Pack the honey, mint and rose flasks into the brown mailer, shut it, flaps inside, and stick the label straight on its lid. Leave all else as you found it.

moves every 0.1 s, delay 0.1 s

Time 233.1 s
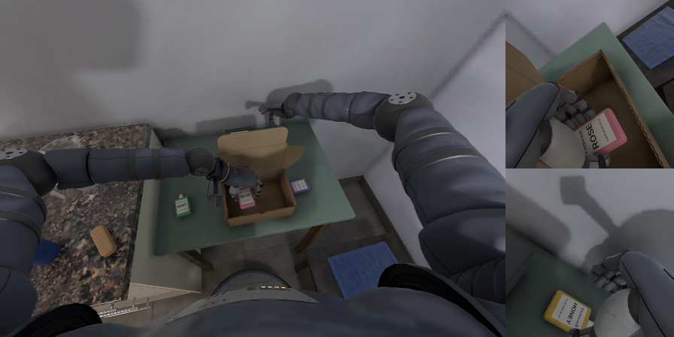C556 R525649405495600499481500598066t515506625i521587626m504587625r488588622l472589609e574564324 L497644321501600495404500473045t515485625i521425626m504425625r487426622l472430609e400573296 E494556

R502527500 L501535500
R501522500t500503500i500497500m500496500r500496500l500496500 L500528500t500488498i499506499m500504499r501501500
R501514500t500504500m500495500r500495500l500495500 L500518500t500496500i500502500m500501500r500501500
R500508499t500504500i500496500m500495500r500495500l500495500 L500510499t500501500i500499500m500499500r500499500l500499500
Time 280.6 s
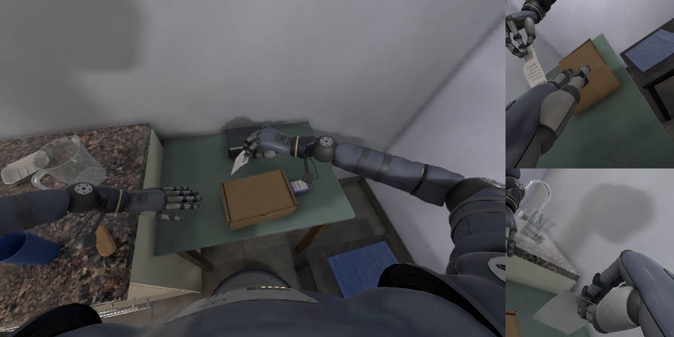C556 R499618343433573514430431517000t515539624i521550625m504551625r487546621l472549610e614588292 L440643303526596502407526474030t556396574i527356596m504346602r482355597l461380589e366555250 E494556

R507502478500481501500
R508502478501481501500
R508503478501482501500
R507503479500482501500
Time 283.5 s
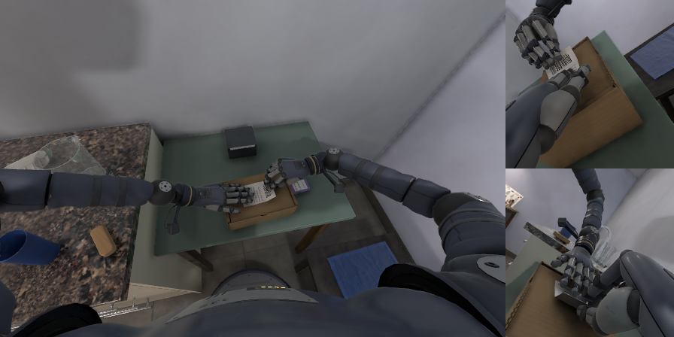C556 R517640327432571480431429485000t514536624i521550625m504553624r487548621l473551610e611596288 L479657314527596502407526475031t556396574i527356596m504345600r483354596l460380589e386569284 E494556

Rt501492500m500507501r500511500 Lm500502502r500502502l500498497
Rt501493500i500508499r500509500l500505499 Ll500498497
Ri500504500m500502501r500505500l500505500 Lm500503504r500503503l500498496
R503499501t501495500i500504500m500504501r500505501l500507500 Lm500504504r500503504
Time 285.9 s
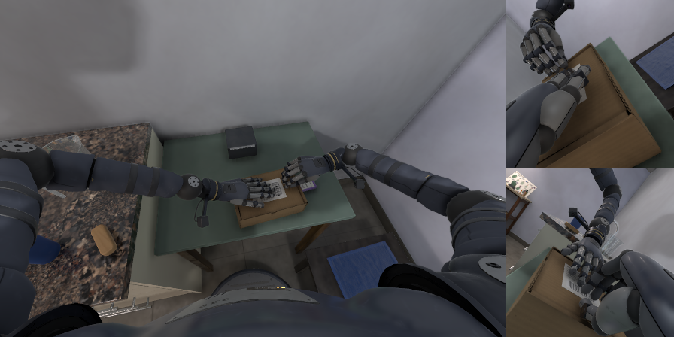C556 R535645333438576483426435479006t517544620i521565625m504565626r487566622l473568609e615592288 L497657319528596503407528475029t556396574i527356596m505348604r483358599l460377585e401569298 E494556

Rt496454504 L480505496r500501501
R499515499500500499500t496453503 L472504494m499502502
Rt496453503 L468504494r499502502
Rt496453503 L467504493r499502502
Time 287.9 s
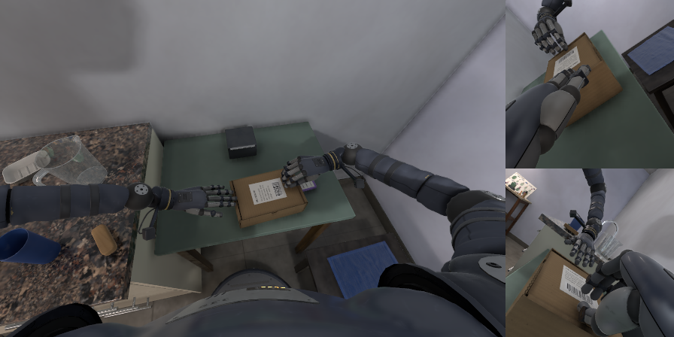C556 R535644333437576483427435479011t517539622i521565625m504565626r487566622l473568609e616592288 L466655311527596502407526475028t556396574i527356596m504350607r482355598l460377585e378566274 E494556

R504491499t497457501 L532492509499499500500
R509482499t498456498i500507500m500507500r500507500l500507500 L540491511
R516476496t499458494i500515500m500513500r501510500l500513500 L544493511
R521471494t501465491i500522500m500519500r501517500l500519500 L544496511m500501500
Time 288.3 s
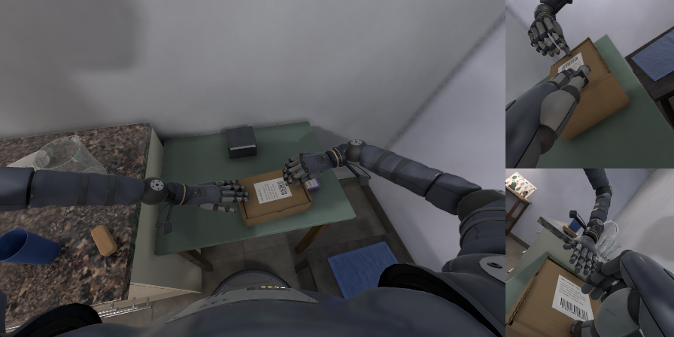C556 R536638331438577483426436479043t514509626i521567625m504567626r487567622l473570609e619588286 L478651313527596502407526473028t556396574i527356596m504350606r482355598l460377585e385563284 E494556

R523468493t501487496i500524500m500523500r500521500l500520498 L542499511m500497496
R522470493t501501501i500525499m500527500r500525501l500518495 L539502510
R518476494t500509504i500517498m500520499r500521499l500515493 L533507508
R512484496t500508503r500513499l499510495 L524512506
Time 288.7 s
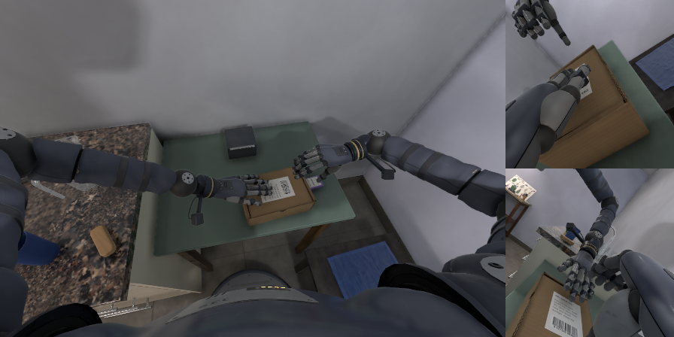C556 R545625329438577483426436479096t515480620i521598626m504595626r488593623l473594607e627579280 L496651318526596501407526474028t556396574i527356596m504350607r482355598l460377585e400561299 E494556

R505493499r500506499 L514514504m500501500
R501498500 L505514502m500497496
L497511499
L490508497m500497495
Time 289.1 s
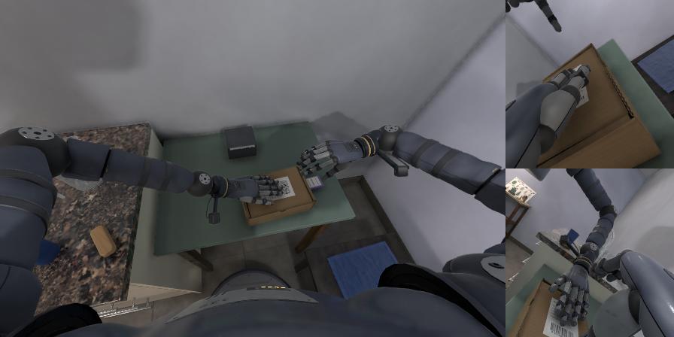C556 R549620328438577483426436479096t515488623i521602625m504606625r488606622l472604602e629576278 L504656320527596502407526474028t556396574i527356596m505350606r482355598l460377585e407567302 E494556

L485503496m500499498
L480496494m500500498
L476486493
L473476493500500501500m500499497
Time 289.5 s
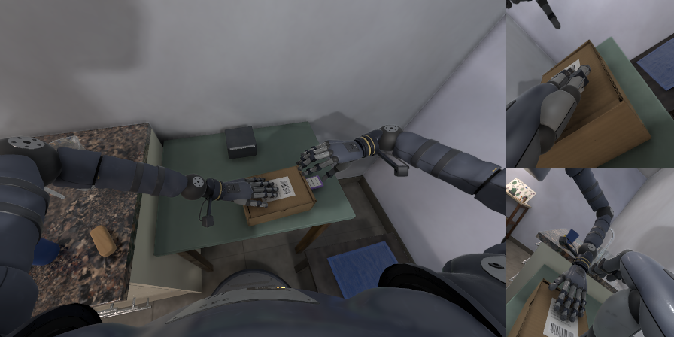C556 R549620328438577483426436479096t515488623i521602625m504606625r488607622l472604602e629576278 L498656318527596502407527474030t556396574i527356596m505347603r482355597l460377585e401568298 E494556

L470469492m500500499
L468467491
L467466490m500500499
L470470491m500499499
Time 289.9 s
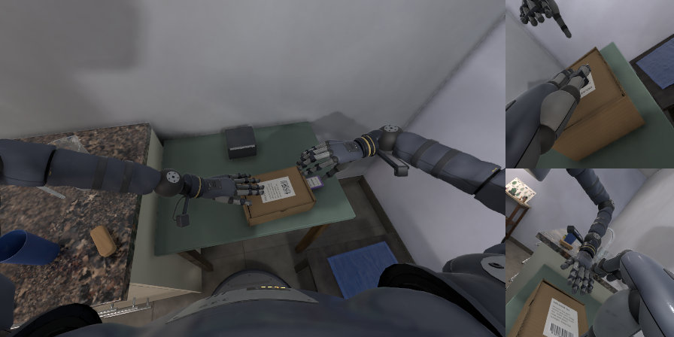C556 R549620328438577483426436479096t515488623i521602625m504606625r488607622l472604602e629576278 L485644315527596502407526473028t556396574i527356596m505350607r482355597l460377585e390555291 E494556

L478478494m500495494
L487487497m500495494
L495494499
hold
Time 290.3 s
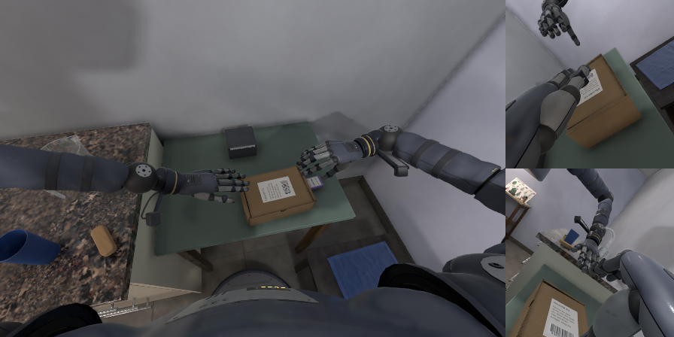C556 R549620328438577483426436479096t515488623i521602625m504606625r488607622l472604602e629576279 L476634312527596502407526473029t556396574i527356596m505349605r482355597l460377585e382546283 E494556

hold
hold
hold
hold
hold
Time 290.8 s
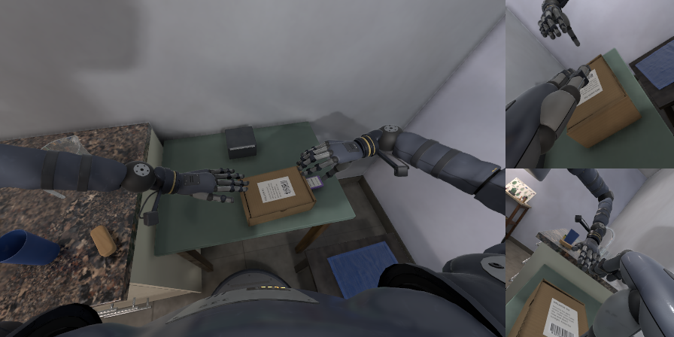C556 R549620328438577483426436479096t515488623i521602625m504606625r488607622l472604602e629576278 L475633312526596502407526474029t556396574i527356596m505349605r482355597l460377585e382545282 E494556

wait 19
R503504502500500499500t500511502i500496500m500494500r500494500l500496502
R507510504501500497500t500518502i500490500m500488500r500488500l501491505
R511516508501500495500m500488500r500489500
R514520510502500493500t500510500i500495498m500488500r500489500l500494503
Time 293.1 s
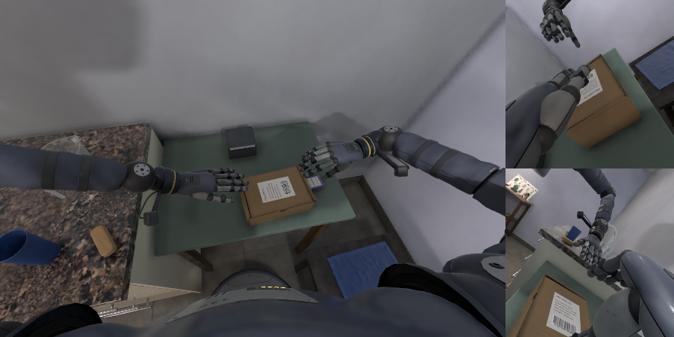C556 R551623329440579483424438479079t515501625i521593627m504597625r488597622l472598606e629576279 L475633312526596502407526474029t556396574i527356596m505349605r482355597l460377585e382545282 E494556

R516522511502500492500t500504499i500494499m500495500r500496500l500492503
R516523511502500492500t500502500i500496500m500495500r500496500l500497501
R516523512502500492500t500504500i500499500m500499500r500496500l500496501
R516523512503500492500t500508500i500498500m500498500
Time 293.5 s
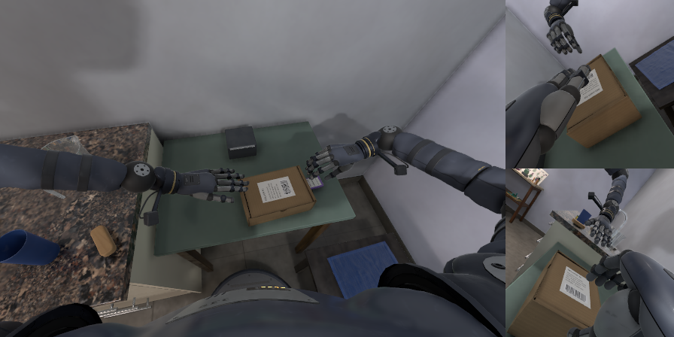C556 R558634334450585486418448477065t515507624i521587625m504588625r488590622l473591608e626578281 L475633312526596502407526474029t556396574i527356596m505349605r482355597l460377585e382545282 E494556

R514523511503500492500t500501500i500499500
R513524509502500493500t500497500m500498500
R507525505501500495500
R500526502501500497500t500497500
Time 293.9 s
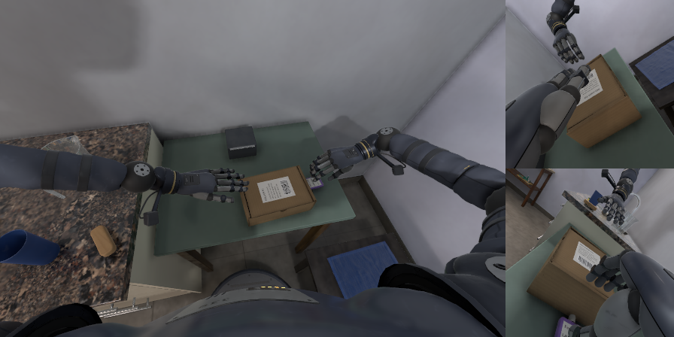C556 R564644339459590489413457476062t515509624i521587625m504587625r488587622l472589609e624581284 L475633312526596502407526474029t556396574i527356596m505349605r482355597l460377585e382545282 E494556

R493521499
R489514497
R486507496
R485503496
